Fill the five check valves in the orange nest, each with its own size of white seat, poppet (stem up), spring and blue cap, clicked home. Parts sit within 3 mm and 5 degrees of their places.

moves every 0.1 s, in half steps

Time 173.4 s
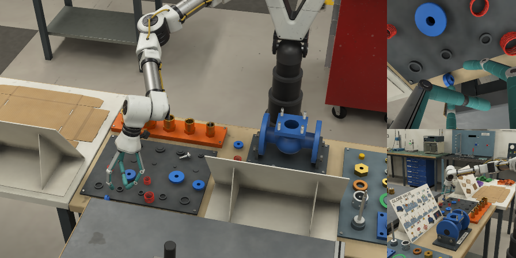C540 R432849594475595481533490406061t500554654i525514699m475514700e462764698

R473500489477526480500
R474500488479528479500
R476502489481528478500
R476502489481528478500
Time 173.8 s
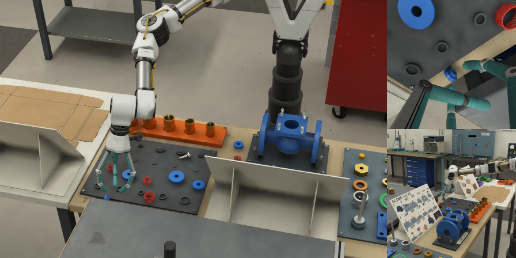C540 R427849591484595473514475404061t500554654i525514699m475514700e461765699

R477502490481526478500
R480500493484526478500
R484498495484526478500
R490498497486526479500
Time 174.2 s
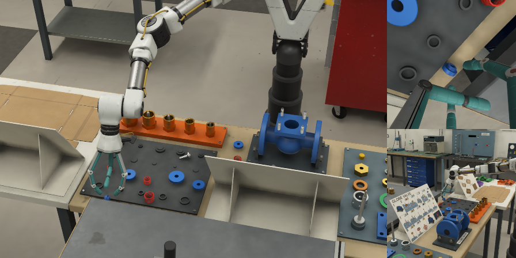C540 R424850588492594465495465406061t500554654i525514699m475514700e462766699

R494498501489518484500
hold
R503496502
hold
hold
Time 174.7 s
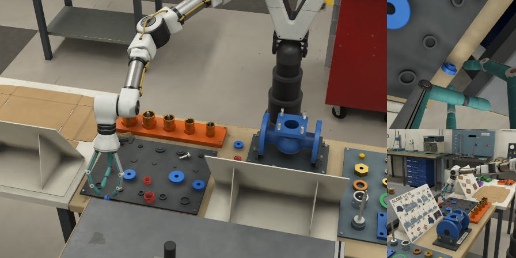C540 R423850588495593463487462408061t500554654i525514699m475514700e461767700

hold
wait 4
R508508506
R510520510
R510528510
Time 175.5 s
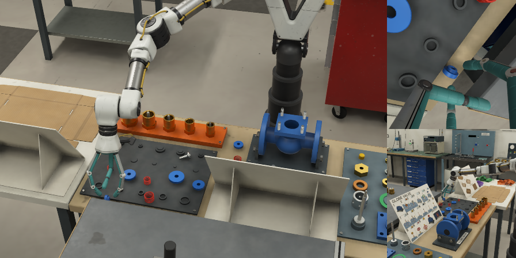C540 R424853589495593463487462408061t500554654i525514699m475514700e461768701

R507526508
R508518503
R510508500
R514500501e505498491
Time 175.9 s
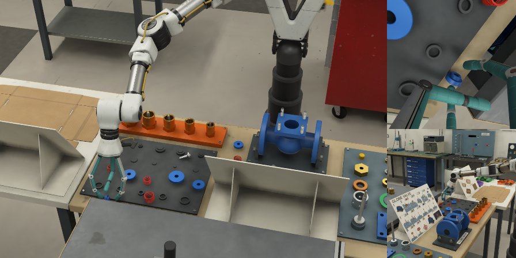C540 R425856589495593463487462408061t500554654i525514699m475514700e462769701

R518496499
R520494500
R521494499
R522494497
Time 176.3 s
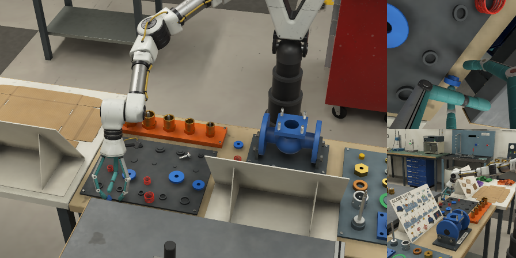C540 R428856588495593463487462408061t500554654i525514699m475514700e462769702

R522494497
R522496497
R522496497
R522496497
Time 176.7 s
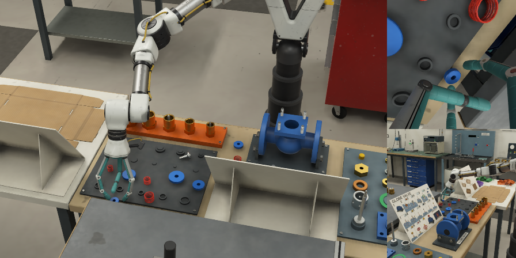C540 R431856587495593463487462408061t500554654i525514699m475514700e462769702

R522496497
hold
hold
hold
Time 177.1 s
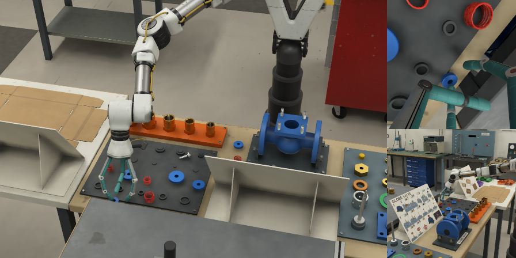C540 R433856587495593463487462408061t500554654i525514699m475514700e462770702

R496496505
R487498507
R478502509
R475506509
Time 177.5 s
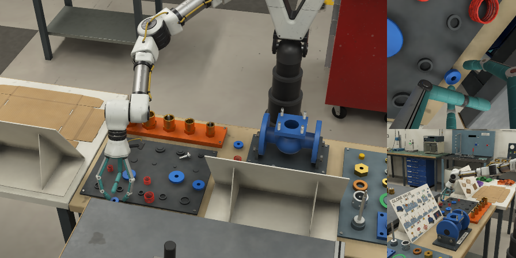C540 R430857588495593463487462408061t500554654i525514699m475514700e462770701

R484512505
R492516504
R500516503
R503510502
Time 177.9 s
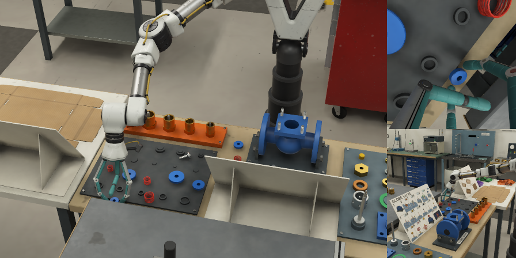C540 R429860588495593463487462408061t500554654i525514699m475514700e463771700

R503504502
hold
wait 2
R504496501
R503498500
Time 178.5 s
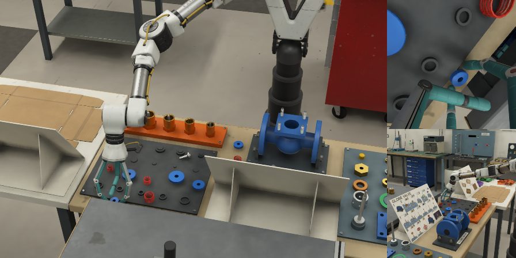C540 R429860588495593463487462408061t500554654i525514699m475514700e463771700

hold
hold
Rm500501500
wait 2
Ri494497500m506497500
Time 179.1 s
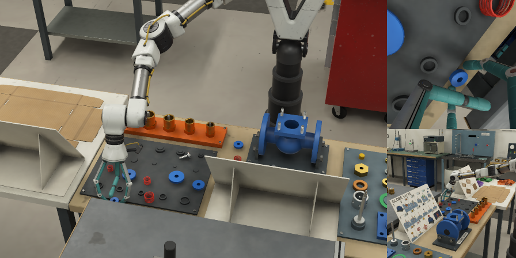C540 R428861588495593463487462408061t500554654i525514699m475515700e464771700

hold
Ri494497500m507495500
Ri494497500m507494499
Ri493496500m508493499
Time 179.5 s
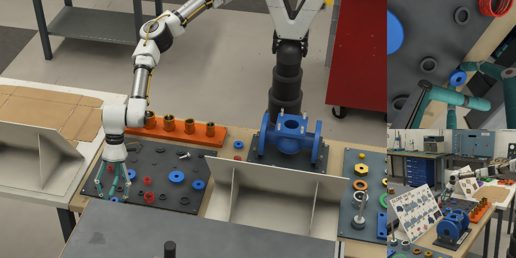C540 R428860587495593462487462408053t500554654i520511700m480511700e464771700

Ri493496499m509493498
Ri492497498m509494497
Ri492498496m509495496
Ri493499496m508497496
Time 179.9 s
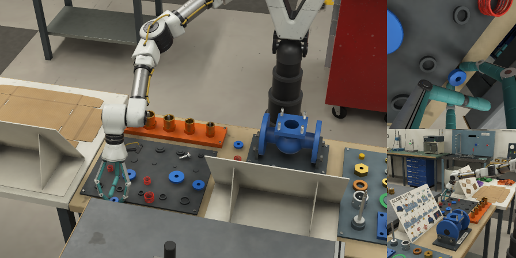C540 R428860587495593462487462408052t500554654i520511699m480510699e464771700

Ri493500496m508499496
Rm509500497
Ri492500498m509501498
hold
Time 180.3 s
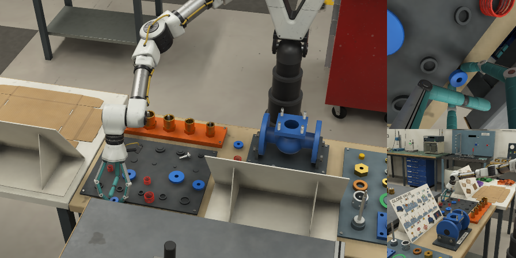C540 R428861588495593463487462408054t500554654i520512698m481512698e464771700

hold
R503490502
R503482502
R505470504
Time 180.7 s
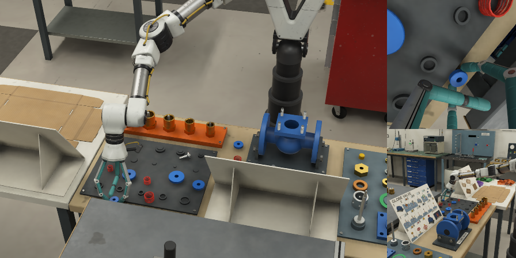C540 R428859588495593463487462408054t500554654i520513698m481513699e463771700

R511464506
R520468513
R530476520
R535486527e479492534
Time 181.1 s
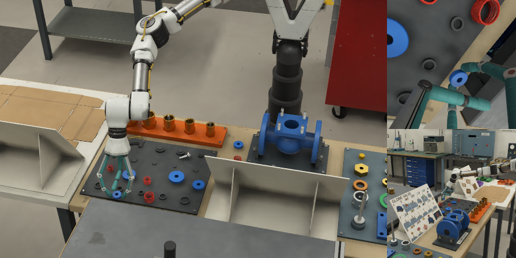C540 R432855590495593463487462408054t500554654i520513698m481513699e460769704

R536492528
R536502525
R531510522
R523514515
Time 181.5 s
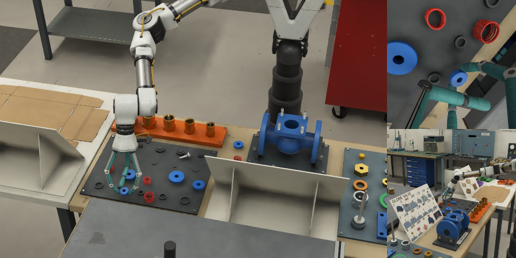C540 R437856594495593463487462408054t500554654i520513698m481513699e457769710

R514512508
R508506503
R503502502
hold
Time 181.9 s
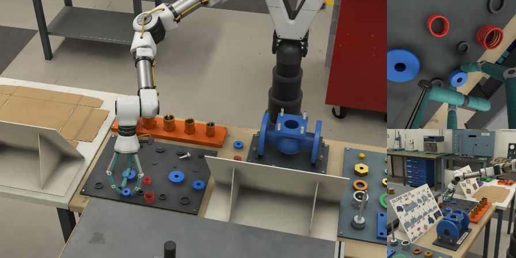C540 R438858594495593463487462408054t500554654i520513698m481513699e457770711

hold
hold
R503502502493500502500
R504506505486500502500
R504508505488500503500
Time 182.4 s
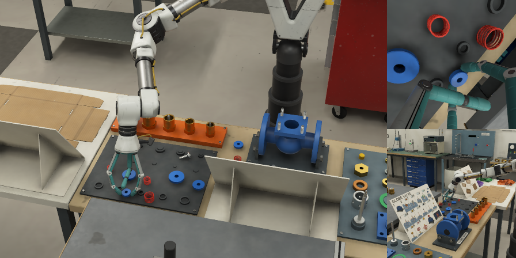C540 R438858594495591460487459409054t500554654i520513698m481513699e456770713

R502502504492500501500
R504500501
hold
hold
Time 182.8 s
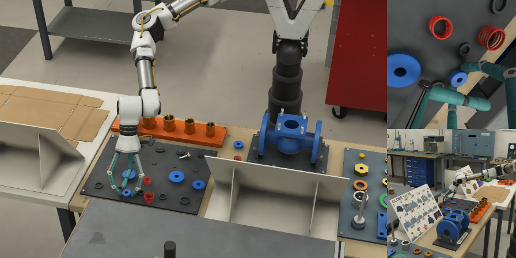C540 R438859594494590456488456411054t500554654i520513698m481513699e455771715

Ri510506500m490506500
Ri512507500m488506500
Ri512506500m488506500
Ri503500500m497501500
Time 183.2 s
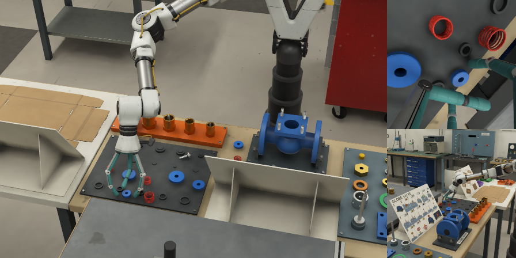C540 R438859595494590457488456411072t500554654i532519698m469519699e456771715

Ri497497501m502498501
Ri495497501m504497501
hold
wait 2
Rm500499500
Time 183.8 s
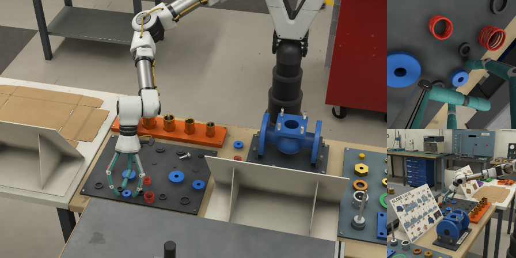C540 R438859594494590456488456411065t500554654i527516699m473516699e456771715

hold
R502490501
R502480501
R502466501
R503454502
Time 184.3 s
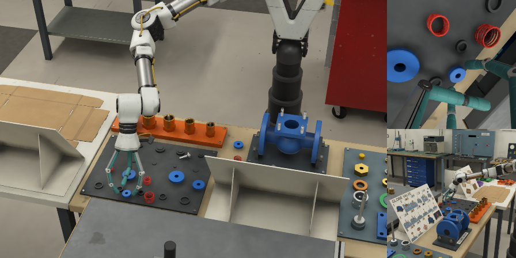C540 R438855594494590456488456411065t500554654i527516699m473516699e455769716

R503458502
R503472502
hold
hold
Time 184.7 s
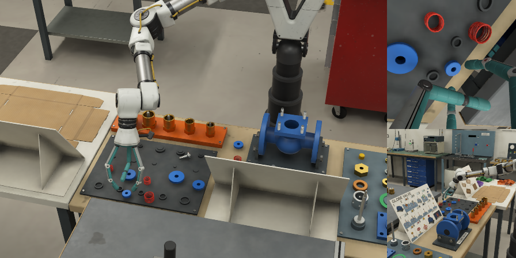C540 R438852594494590457488456411065t500554654i527516699m473516699e454768716

hold
Ri490494501m511494501
hold
Ri489493500m511494500
hold
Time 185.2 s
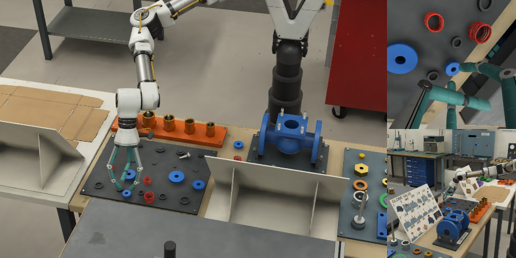C540 R438852594494590457488456411048t500554654i517510700m484509700e454768716

hold
hold
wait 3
R508496506503488502500
R514496511506476505500
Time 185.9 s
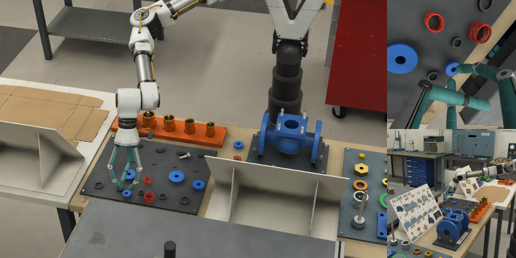C540 R438852595495590457489457411044t500554654i514508700m486508700e454768716

R521494519509468505500
R526494522511466506500
R529492528509464505500
R531494529510464503500
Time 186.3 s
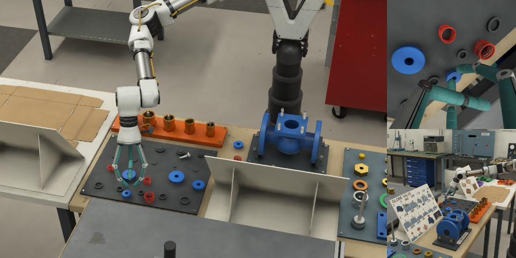C540 R442851598500592461509462408044t500554654i514508700m486508700e453766717

R532494530509464502500
R534494528509464502500
R532494530509464502500e495486504
R531492529507464500500
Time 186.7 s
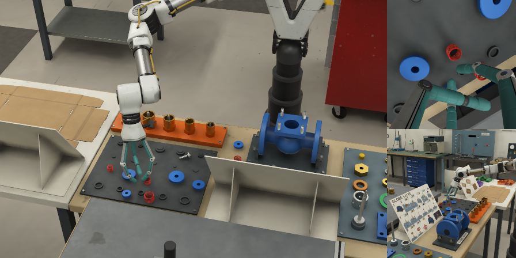C540 R448851604507594467530467411044t500554654i514508700m486508700e452765718

R531492529507464500500
R531494529507464500500
R534494528506464499500
R532494527506464499500
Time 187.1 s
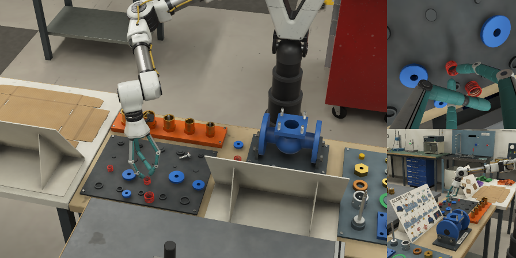C540 R454851609513595473549470418044t500554654i514508700m486508700e451763719

R532494527504462498500
R532494527505462496500
R532494530505464496500
R532494530504464495500
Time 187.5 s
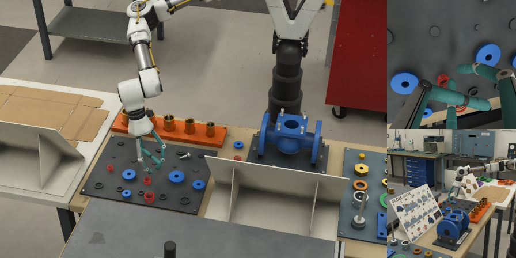C540 R459850614520596480566471431044t500554654i514508700m486508700e451762720

R532496530502464497500
R531496529502462494500
R531496529502462494500
R532494527502464494500
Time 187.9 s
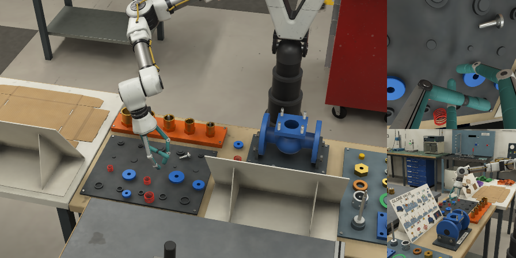C540 R465850620527595486579470447044t500554654i514508700m486508700e451762721

R534494528501464496500
R532494527499464494500
R531496529499464492500
R531496529499464492500e500496497
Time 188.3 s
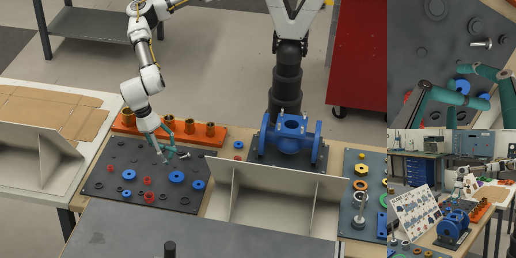C540 R471849625533594493588467466044t500554654i514508700m486508700e450762721

R532496530499464492500
R534496528499464492500
R534496528497464490500
R534496528496464489500
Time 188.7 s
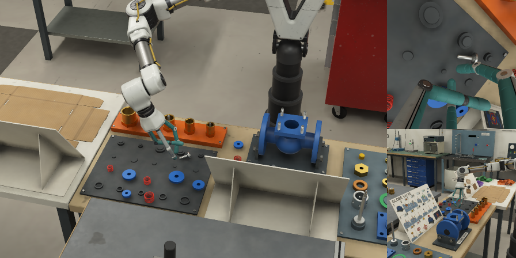C540 R476849631539592500591462486044t500554654i514508700m486508700e450762721

R529496525495466491500
R526496522495466491500
R519496517496466489500
R516498512496468489500
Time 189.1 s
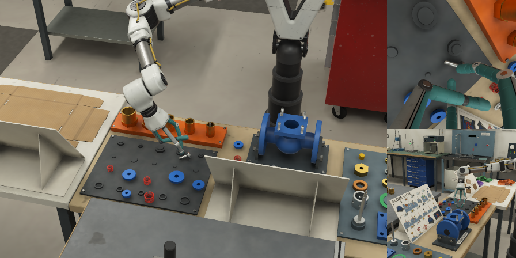C540 R481848635544589507589455509044t500554654i514508700m486508700e451763720

R510498507496478492500
hold
hold
hold
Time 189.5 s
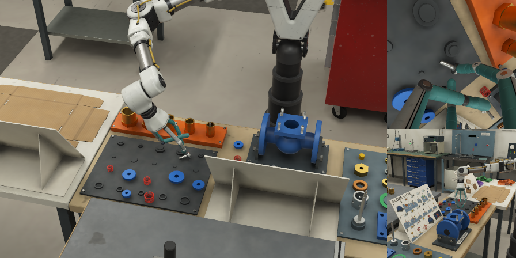C540 R482849636546588508587453516044t500554654i514508700m486508700e451763720

hold
hold
hold
R502498501
R500498500
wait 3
R508516499500498500500
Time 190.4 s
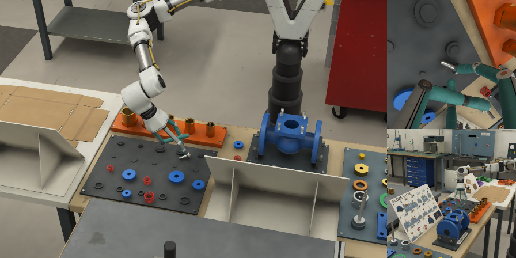C540 R482849636546588508587453516044t500554654i514508700m486508700e451764719

R512534497
R512544497
R507538500499498502500
R504528501
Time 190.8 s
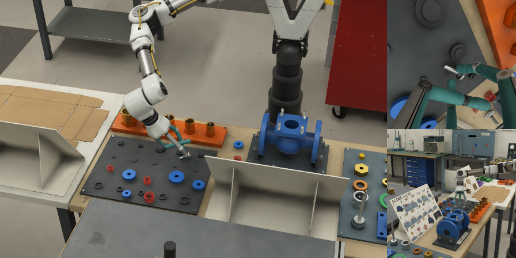C540 R483855635546588509586453517044t500554654i514508700m486508700e453766718

R503520502499498502500
R502510501500498500500
hold
hold
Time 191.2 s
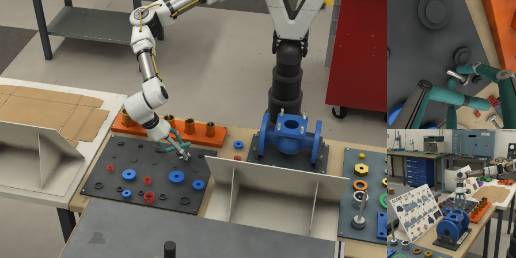C540 R483858635546588510586453518044t500554654i513508700m486508700e454768717

Rm501499499
Ri500499499
Ri498498500m506496500
Ri490493500
Ri491494500m507496500
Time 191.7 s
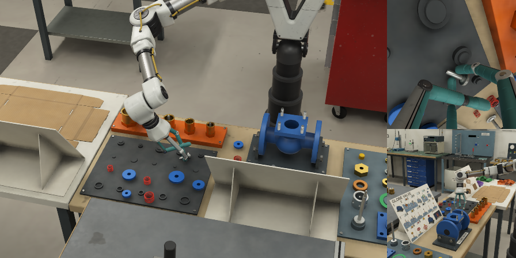C540 R483858635546588510586453518039t500554654i510506700m490506700e453768717

Ri490493499m508494499
R503502500i489492497m510494498
Ri488492496m511494497
Ri488492494m512494495
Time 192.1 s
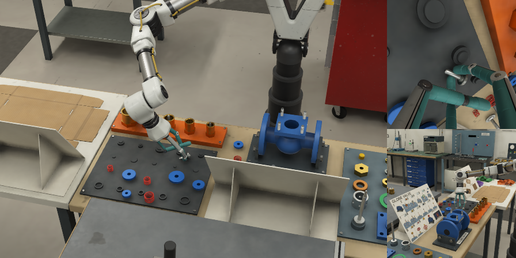C540 R483857635546588510586453518036t500554654i509504701m492504701e454768717

Ri489494495m511496495
Ri489496495m509498495
Ri489498495m508500496
Ri488498495m509500496
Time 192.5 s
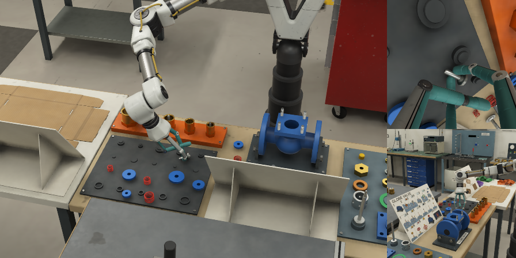C540 R483858635546588510586453518035t500554654i509504700m491504699e454768717

Ri488498495m510500496
Ri487497495m511500496
Ri486496496m512500497
R502498501
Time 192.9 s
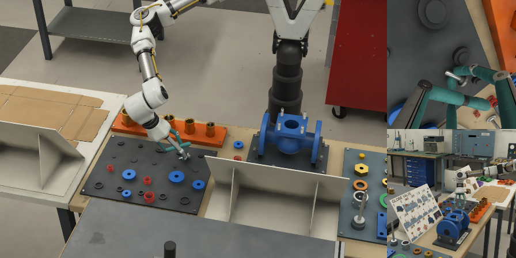C540 R483858635546588510586453518036t500554654i508505699m491505699e454768717

R502492501
R503486502
R504484501
R504486501500500503500
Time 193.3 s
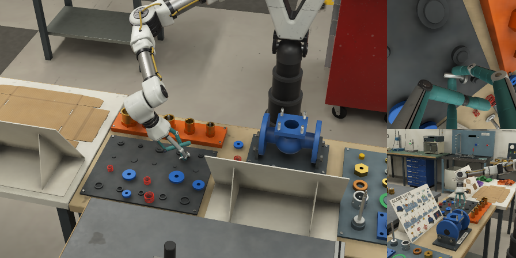C540 R483857635546588510586453518035t500554654i507503699m491507700e453767717

R504490501504502508500
R504492501506506515500e499488492
R507492500509508522500
R507490500509508525500
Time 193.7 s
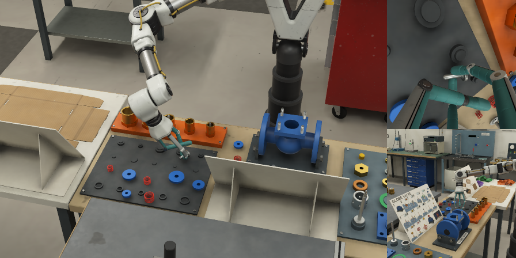C540 R483856635540591511590459515035t500554654i507501699m491508700e453765716

R508488499509508527500
R508490499509508527500
R508488499508508529500
R509490502508508529500
